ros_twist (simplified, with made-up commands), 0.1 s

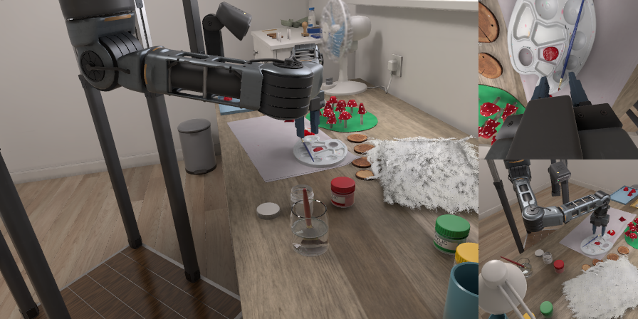R 539 454 57, 0 0 -100, -43 -90 0, 41. Camera 1074 -456 469, -61 67 -42, 77 63 -11

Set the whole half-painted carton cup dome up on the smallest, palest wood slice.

twist: {linear: {x: -0.024, y: 0.059, z: 0.002}, angular: {x: 0.03, y: 0.01, z: 0.66}}
gripper: {position: 0.041}
